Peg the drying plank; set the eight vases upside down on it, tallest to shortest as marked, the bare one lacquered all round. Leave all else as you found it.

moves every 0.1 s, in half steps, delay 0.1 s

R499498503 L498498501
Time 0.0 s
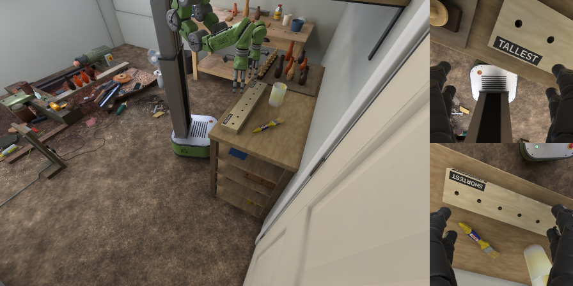C549 R532631468500600500512500599126t518426647i518574647m482574647r482426647e479596517 L566655549500600500489500401126t518574647i518426647m482426647r482574647e509607599

B503503495
B509510482
L500500504 B518519466
B526527451
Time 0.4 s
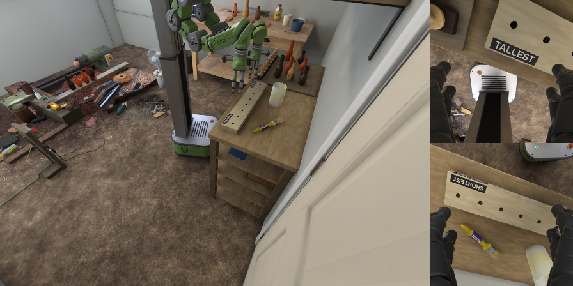C549 R530631467500600500515499599126t518426647i518574647m482574647r482426647e479595518 L567654547500600500485500401126t518574647i518426647m482426647r482574647e512607599

R506498508 B532533441
B536536435
B537536433
B534534437
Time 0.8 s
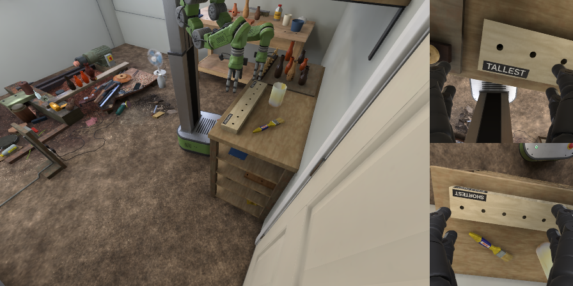C549 R526630469500600500533500594126t518426647i518574647m482574647r482426647e484595526 L577654540500600500467500406126t518574647i518426647m482426647r482574647e530607601

B529529446
B522522459
B513513475
hold
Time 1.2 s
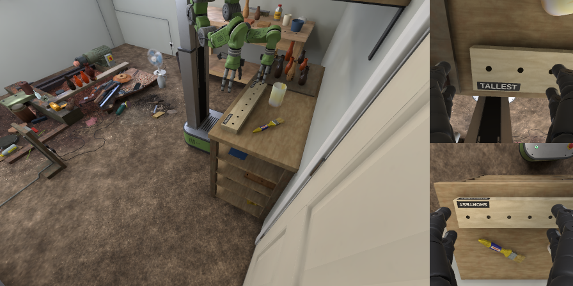C549 R523631469500600500547500588126t518426647i518574647m482574647r482426647e490595533 L584655532500600500453500411126t518574647i518426647m482426647r482574647e547607599

hold
hold
hold
hold
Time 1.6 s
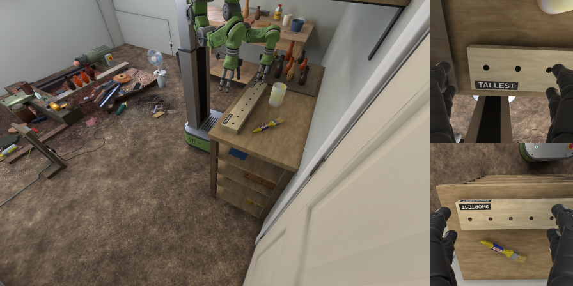C549 R521631468500600500547500588126t518426647i518574647m482574647r482426647e490595533 L583654531500600500453500412126t518574647i518426647m482426647r482574647e548607598

hold
hold
hold
hold
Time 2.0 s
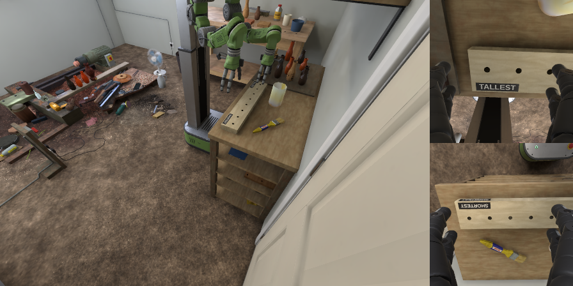C549 R522631468500600500547500588126t518426647i518574647m482574647r482426647e490595533 L584655531500600500453500412126t518574647i518426647m482426647r482574647e549607598

hold
R499500502 L499500502
R500512503e501514498 L500512503e501512498
R500528503e500530500 L500530503e501530498
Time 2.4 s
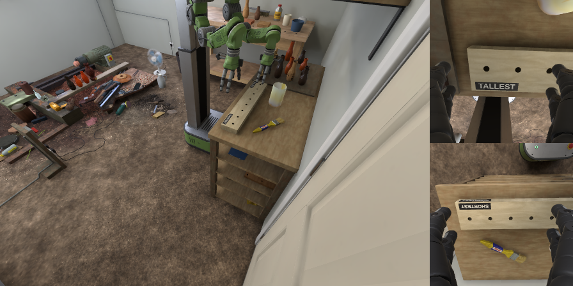C549 R522631468500600500547500588126t518426647i518574647m482574647r482426647e490596533 L583655531500600500453500412126t518574647i518426647m482426647r482574647e549607598

R500540503e500542500 L500542503e500542500
R500544503e500544500 L500542503e500544500
R499538502e501540498 L499538502e501542498
R498524503e501528498 L499526502e501530498
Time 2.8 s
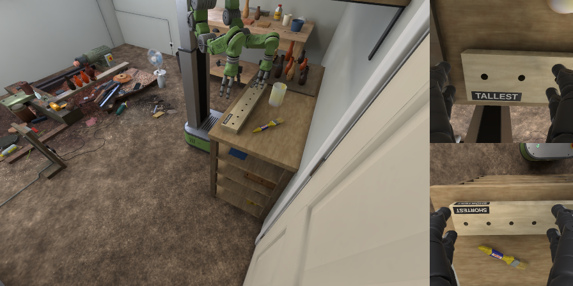C549 R522641468500600500547500588126t518426647i518574647m482574647r482426647e490604533 L584664531500600500453500412126t518574647i518426647m482426647r482574647e549615598

hold
hold
hold
hold
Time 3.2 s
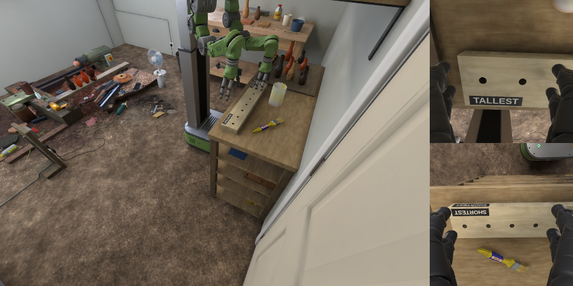C549 R522643468500600500547500588126t518426647i518574647m482574647r482426647e490607533 L584666531500600500453500412126t518574647i518426647m482426647r482574647e549619598

hold
E504501
E523507
E552515
E578522
E586524
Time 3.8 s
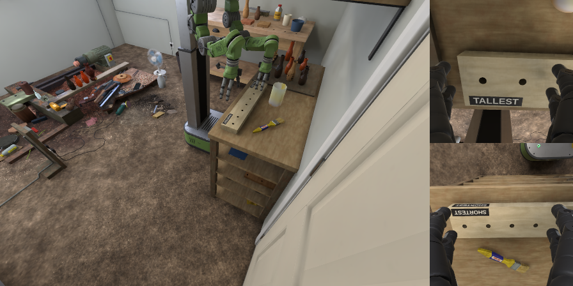C549 R522643468500600500547500588126t518426647i518574647m482574647r482426647e490607533 L584667531500600500453500412126t518574647i518426647m482426647r482574647e549619598

E572520
hold
hold
hold
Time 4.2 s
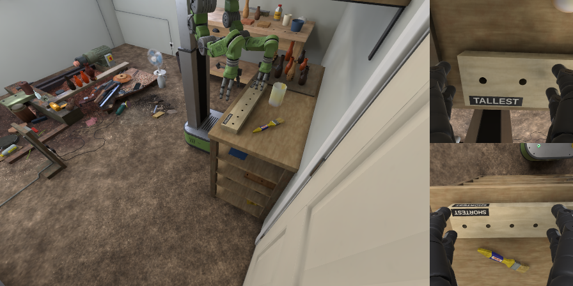C549 R522643468500600500547500588126t518426647i518574647m482574647r482426647e490607533 L584667531500600500453500412126t518574647i518426647m482426647r482574647e549619598

hold
hold
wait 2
R510498502t500504500i500496500m500496500r500504500 L505486502496496497500t500495500i500505500m500505500r500495500
R522498504t500510500i500490500m500490500r500510500 L513470502494492497500t500490500i500510500m500510500r500490500
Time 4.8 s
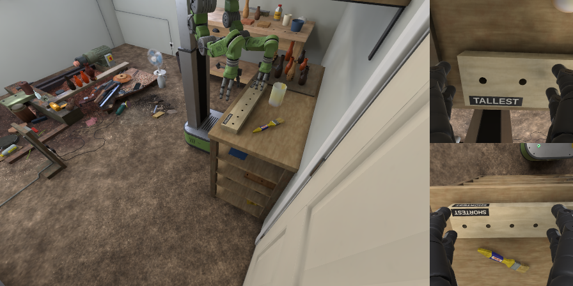C549 R522643468500600500547500588126t518426647i518574647m482574647r482426647e490607533 L584667531500600500453500412126t518574647i518426647m482426647r482574647e549619598

R537496505t500512500i500489500m500489500r500511500 L522452502488486495500t500488500i500512500m500512500r500488500
R549494508t500510500i500489500m500489500r500511500 L530436500485480492500t500490500i500511500m500511500r500489500
R561490513t500507500i500489500m500489500r500511500 L539420502482476492500t500493500i500511500m500511500r500489500
R571488519t500505500i500489500m500489500r500511500 L545410503483472493500t500495500i500511500m500511500r500489500
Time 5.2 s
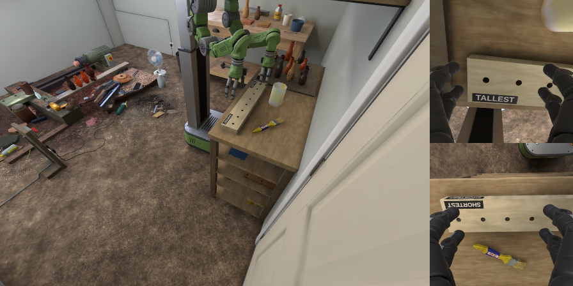C549 R530642469500600500547500588107t518439647i518561647m482561647r482439647e493607531 L588657530505600492462494408106t518561647i518439647m482439647r482561647e549618600

R577486525t500505500i500489500m500489500r500511500 L547408507485470492500t500495500i500511500m500511500r500489500
R576484527t500506500i500489500m500489500r500511500 L548410513485470492500t500494500i500511500m500511500r500489500
R573482531t500507500i500489500m500489500r500511500 L550422525486470494500t500493500i500511500m500511500r500489500
R573482536t500508500i500489500m500489500r500511500 L554434537486470494500t500492500i500511500m500511500r500489500
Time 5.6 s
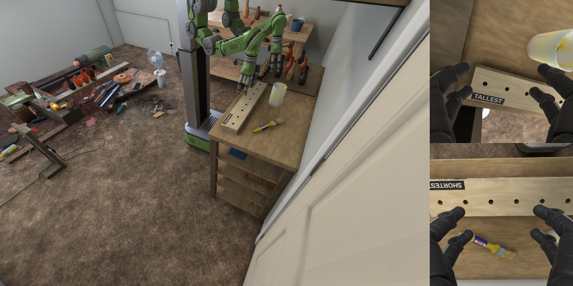C549 R546640473499600500547500588086t518446647i518548647m482548647r482452647e499604528 L599637531513597481483484403086t518554647i518452647m482452647r482548647e553613599

R572482541t500509500i500489500m500489500r500511500 L557452551486468496500t500491500i500512500m500512500r500488500
R570480542t500509500i500488500m500488500r500512500 L559466564486466496500t500491500i500512500m500512500r500488500
R568480546t500509500i500488500m500488500r500512500 L559478573488466495500t500491500i500512500m500512500r500488500
R565480549t500510500i500489500m500489500r500511500 L559486580491466496500t500490500i500511500m500511500r500489500
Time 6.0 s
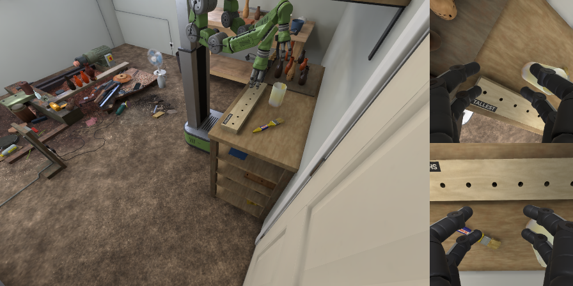C549 R562636481499600500547500588062t518457647i518535647m482535647r482465647e507601527 L612626541522594475506473404061t518543647i518466647m482466647r482534647e556611604

R561482554t500512499i500494499m500494499r500506499 L555492582492466498500t500488500i500506500m500506500r500494500
R557482556t500512499i500496499m500496499r500504499 L548498581492464498500t500488500i500504500m500504500r500496500
R554484559t500503499i500494498m500494498r500506498 L541500580493464499500t500497499i500506498m500506498r500494498
R552486563t500511497i500479494m500479494r500521494 L534500580496464500500t500488496i500520493m500520493r500480493
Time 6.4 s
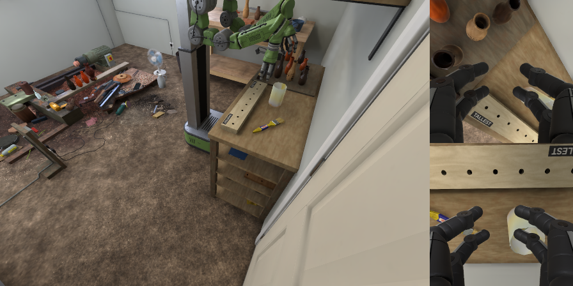C549 R576632492499600500547500588038t518471646i518525646m482525646r482475646e514597528 L625624559530592475530466411038t518529647i518476647m482476647r482525647e558615611

R548490568t500504501i500500501m500500501r500500501 L527500581496464502500t500498500i500501500m500501500r500499500
R542492570t500503501 L523500581497464504500t500489498i500510497m500510497r500490497
R537492573r500490503 L517500582499464503500t500501502i500489503m500489503r500511503
R532492576 L510502583500464504500
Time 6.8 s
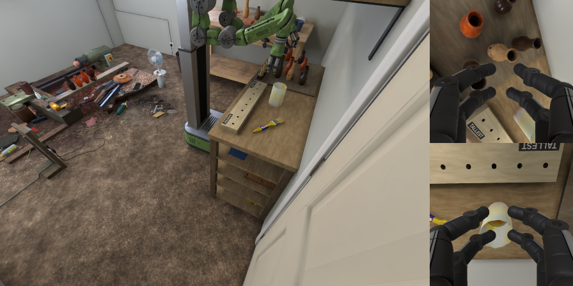C549 R587630507500600500547500588026t518477646i518519646m482519646r482481646e520595532 L632624577535592480554463424021t518522646i518485645m482485645r482515645e558616617

R524494578 L508502587499464507500
R517496579 L505502590500466509500i500496501m500496501r500504501
R511496580 L501502595501466511500
R506498583 L497502599500466513500
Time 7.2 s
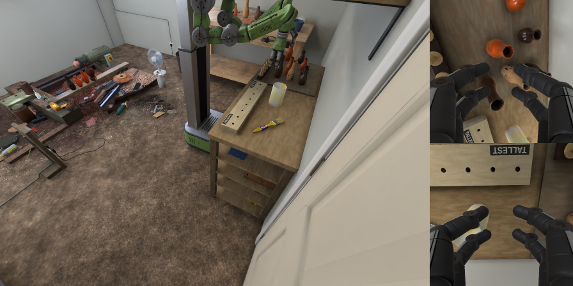C549 R594629524500600500547500588031t518476646i518523647m482523647r482477647e523594538 L634625596535593489574466442030t518523647i518477646m482477646r482523646e556615623

R499498582 L493504601500468513500
R494498582 L489506601500468513500
R490500583 L481508601500470513500
R487502582 L475512597501470515500
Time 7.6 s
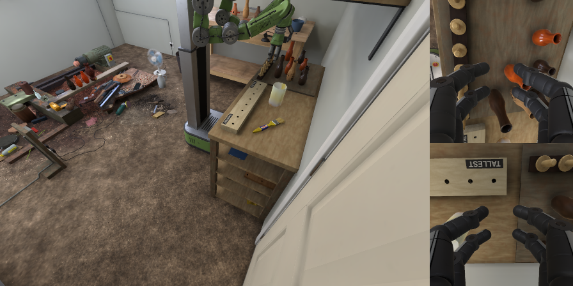C549 R594629542500600500547500588031t518476646i518523647m482523647r482477647e522594544 L633626619527596496589474462030t518523647i518477647m482477646r482523646e554611629

R483506579 L467518590501470515500
R482510576 L460524583500472516500
R482518569 L460534565500476516500e473482510
R485528560 L465544544501478515500e478494505
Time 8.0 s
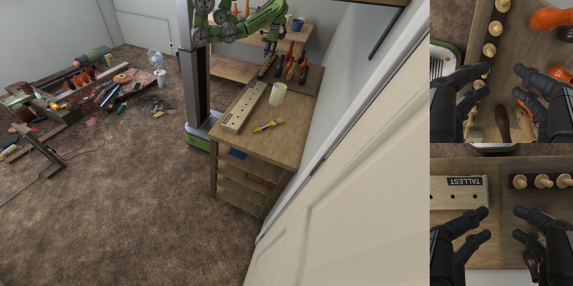C549 R592630560500600500547500588031t518476646i518523647m482523647r482477647e520596550 L626630639516599500597484483030t518523647i518477647m482477647r482523646e550607634

R494532548e500522516 L472554520500480513500
R502534538 L476560506499482514500
R504526525 L483550498498486513500
R501520515 L488536495500492509500
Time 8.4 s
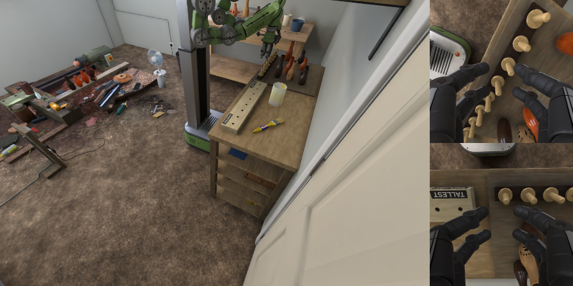C549 R590637572500600500547500588031t518476646i518523647m482523647r482477647e520601554 L619642645504600500600496499030t518523647i518477647m482477646r482523646e546609634

R499510507e499502503 L491518496500496504500
R496502502
hold
hold
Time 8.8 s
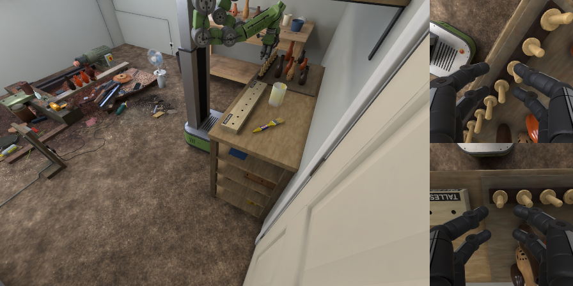C549 R591640574500600500547500588031t518476646i518523647m482523647r482477647e520602555 L618647645500600500600500503030t518523647i518477647m482477647r482523646e546611634

hold
L499498498
hold
R496496497 L496496497
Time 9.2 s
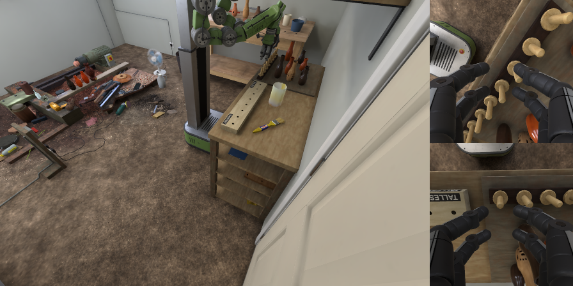C549 R591640574500600500547500588031t518476646i518523647m482523647r482477647e520602555 L618647645500600500600500503030t518523647i518477647m482477647r482523646e546611634

hold
hold
R497500499
hold
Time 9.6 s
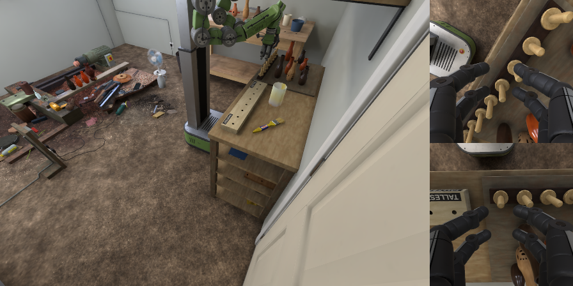C549 R591640574500600500547500588031t518476646i518523647m482523647r482477647e520602555 L618647644500600500600500503030t518523647i518477647m482477647r482523646e546611634

R497504499 L499500494
R497512499 L499504482
R496522497 L500508466e497500495
R496530497499502498500e493514499 L501514452e495500491
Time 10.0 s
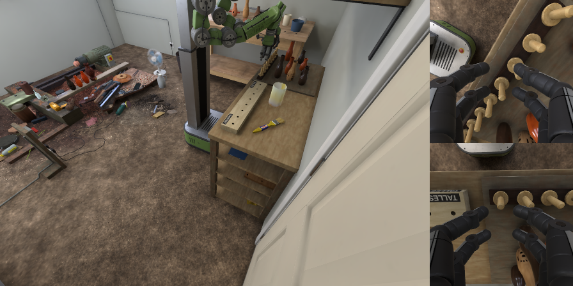C549 R591642574500600500547500588031t518476646i518523647m482523647r482477647e520603554 L618648642500600500600500503030t518523647i518477647m482477647r482523646e546611634

R495538498 L502516444e497502490
R496538500e496514500 L501516443e500506491
R497534499 L500514450
R497524499 L503508462
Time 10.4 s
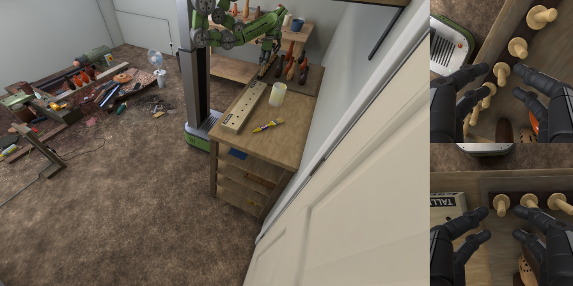C549 R591650574500600500548500588031t518476646i518523647m482523647r482477647e519607554 L619652630500600500600500503030t518523647i518477647m482477647r482523646e545612632

R496514497 L500506479
R497504499 L498500492
R497500499
L497498499
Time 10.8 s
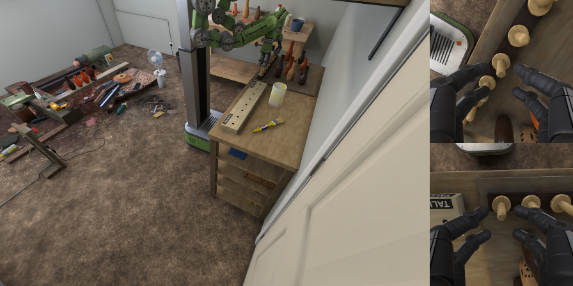C549 R591653573500600500548500588031t518476646i518523647m482523647r482477647e518609554 L619653626500600500600500503030t518523647i518477647m482477647r482523646e546613631

L497498499500502500500
hold
hold
R497514499 L497514499
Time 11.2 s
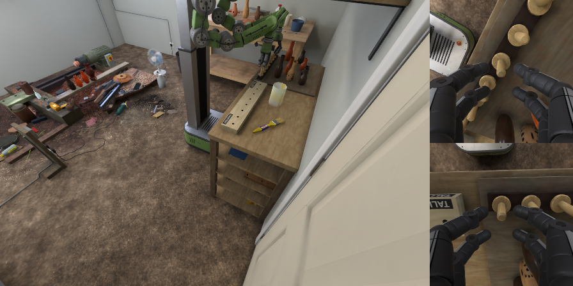C549 R591653573500600500548500588031t518476646i518523647m482523647r482477647e518609554 L619653626500600500600500502030t518523647i518477647m482477647r482523646e546613631

R497530499501502502500 L497530499
R497546499 L498546496
R497556499 L497558499
R496554500 L497554499
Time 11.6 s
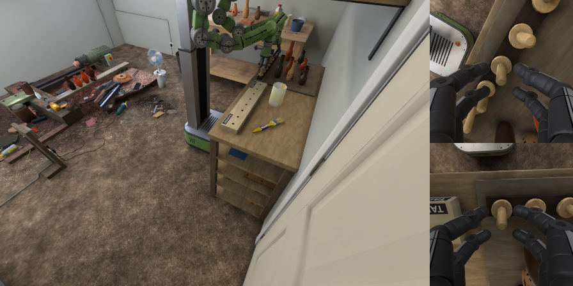C549 R590661573499600500549500587031t518476646i518523647m482523647r482477647e518612554 L619661626500600500600500502030t518523647i518477647m482477647r482523646e545617631

R498544501t500503500i500496500m500496500r500503500 L497544499t500497500i500503500m500503500r500497500
R497534499t500505500i500494500m500494500r500505500 L497532499t500494500i500505500m500505500r500495500
R496524500r500505500 L498524501
R496512500t500505500i500494500m500494500r500505500 L497512499t500494500i500505500m500505500r500495500
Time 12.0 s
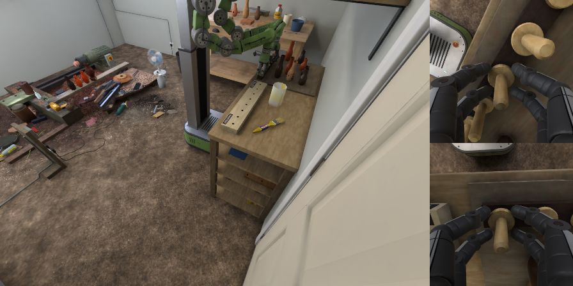C549 R590670573499600500549500587023t518480646i518519647m482519647r482480647e517617554 L619670626500600500600500502023t518519647i518480647m482480647r482520647e544622631

Rt500505500r500505500 Li500505500m500505500r500495500
Rt500504498i500492497m500492497r500508497 Lt500496498i500506498m500506498r500495498
Rt500513494i500479490m500479490r500521490 Lt500488494i500517493m500516493r500484493
Rt500515493i500476488m500476488r500523489 Lt500483492i500523490m500522490r500478490
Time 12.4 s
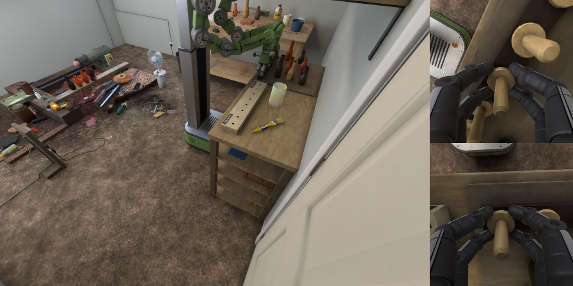C549 R590671574499600500549500587017t519483646i518516647m482516647r482483647e517617554 L619671626500600500600500502018t519517647i518483647m482483646r482517646e544623631

Rm500477489r500523489 Li500522490
Rt500514494 Li500523490m500521491r500479491
Ri500477490 Lt499485493i500523489
hold
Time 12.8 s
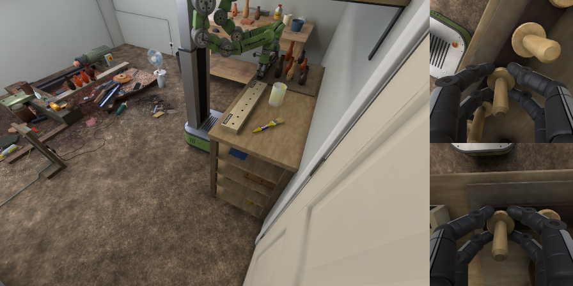C549 R590671574499600500549500587014t519484645i518515646m482514646r482484646e517618554 L619671626500600500600500502014t520514646i518484646m482485645r482515645e544623631

hold
hold
hold
L496498502
hold
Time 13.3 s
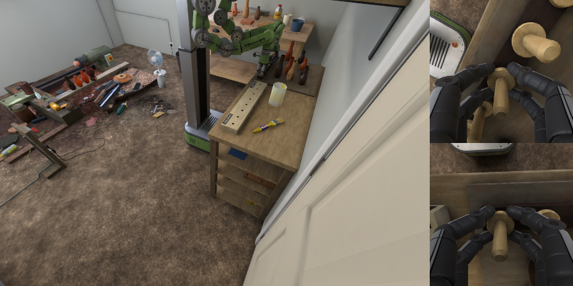C549 R590671574499600500549500587013t520485645i518514646m482514646r482484646e517618554 L619671626500600500600500502014t520514646i518484646m482486645r482515645e544623631

hold
hold
R499484498 L499484498
R499468498 L499468498
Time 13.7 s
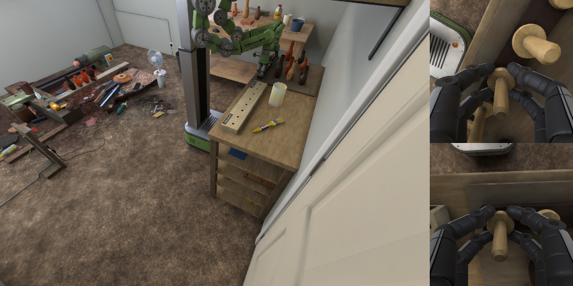C549 R590671574499600500549500587013t520485645i518514646m482514646r482484646e517618554 L619671626500600500600500502014t520514646i518484646m482486645r482515645e543623631

R496456497 L496456497
R497452495 L495448496
R497458481 L499444489500498500500
R495470462 L501444477
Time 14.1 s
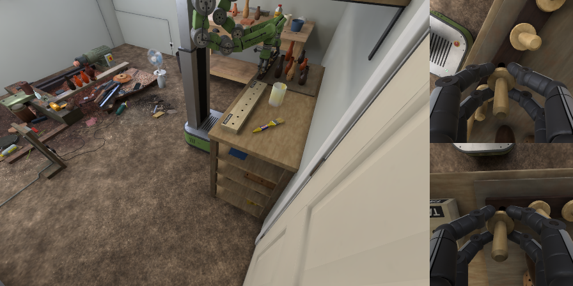C549 R590662573500600500549500587012t520485645i518514646m482514646r482484646e517614553 L619661625500600500600500502014t520514646i518484646m482486645r482515645e544619631

R494484438e498496492 L500452462500498500500e510464493
R491494419e498504488 L494462446500496500500e504466491
R486502406 L483472430500496500500
R483506400 L472482418500496500500
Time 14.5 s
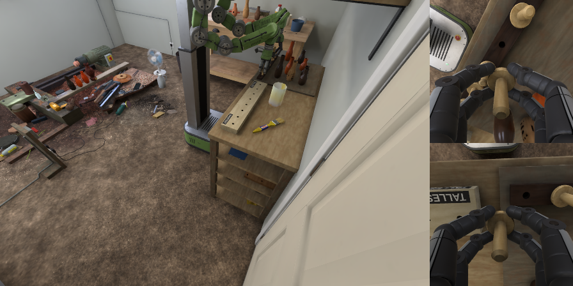C549 R589659558499600500549500587012t520485645i518514646m482514646r482484646e515613549 L619652616500600500600500505014t520514646i518484646m482486645r482515645e546612629

R482506399t498514493i500476488m500476488r500525488 L460490413
R482506399t498517492i500473486m500473486r500528486 L453494412498496501500
R478506400497500499500t499519490i500470483m500470483r500531483 L449496414498496501500t498484493i501524488m501522490r501478490
R477506401t499520490i500469482m500468482r500533482 L449498414498496501500t498481491i501528486m501525488r501475488
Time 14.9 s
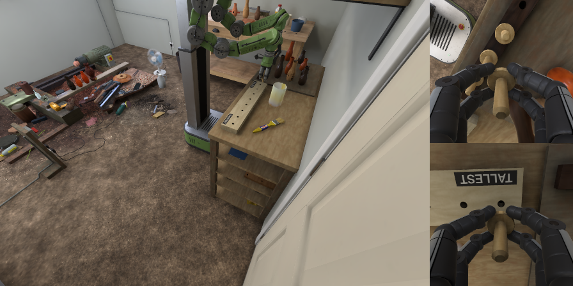C549 R586660536500600501549499587012t520486645i518514645m482514645r482484646e511614543 L610650597500600501600500508014t520514646i518484646m482486645r482515645e544612627

R472504401 L449500414498496501500t498479489i501530483m501528485r501472485
R468502402 L449500414t498478489i501532482m501529484r501471484
R466500403 L451500413497496499500i501531483m501529484r501471484
R462500404 L452500415i501531483m501529484r501471484
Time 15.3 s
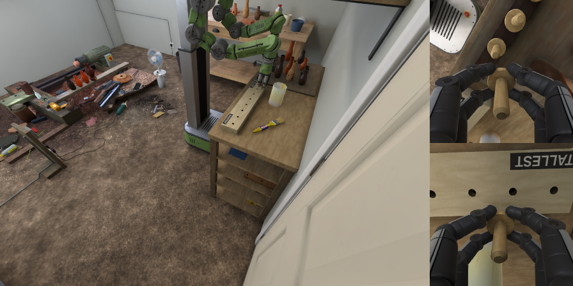C549 R580661514500600500549500587010t520487644i518513645m482514645r482484646e508615538 L599650578500600500599499510013t519514645i518485645m482486645r482514645e543613623

R459500406 L454500414498496501500i501531483m501529484r501471484
R458500409497500499500 L454502414i501531483m501529484r501471484
R455498408 L455504413498498501500i501531483m501529485r501471485
R452498410 L455504413498498501500i502531483m502529485r502471485
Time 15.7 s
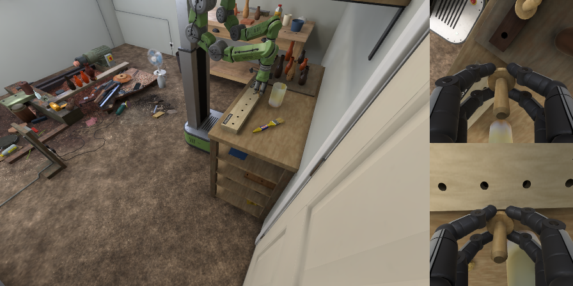C549 R571662493501600500548500587010t520487644i518513645m482514645r482484646e506614533 L589651558501600500599499513013t519514645i518485645m482486645r482514645e544615616

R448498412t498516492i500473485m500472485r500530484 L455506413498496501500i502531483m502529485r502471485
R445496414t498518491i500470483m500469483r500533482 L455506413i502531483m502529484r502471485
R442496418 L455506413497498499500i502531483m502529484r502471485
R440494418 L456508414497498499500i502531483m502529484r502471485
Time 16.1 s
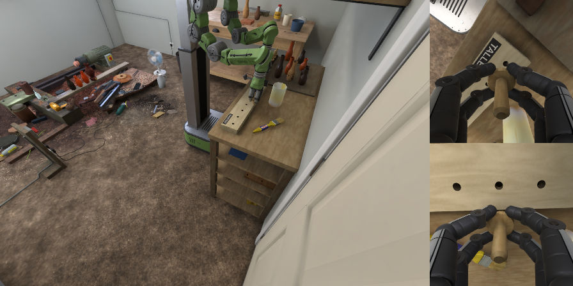C549 R559661473501600500548500587010t520487644i518513645m482514645r482484646e504613527 L580652539500600501599499515013t519514645i518485645m482486645r482514645e546616604

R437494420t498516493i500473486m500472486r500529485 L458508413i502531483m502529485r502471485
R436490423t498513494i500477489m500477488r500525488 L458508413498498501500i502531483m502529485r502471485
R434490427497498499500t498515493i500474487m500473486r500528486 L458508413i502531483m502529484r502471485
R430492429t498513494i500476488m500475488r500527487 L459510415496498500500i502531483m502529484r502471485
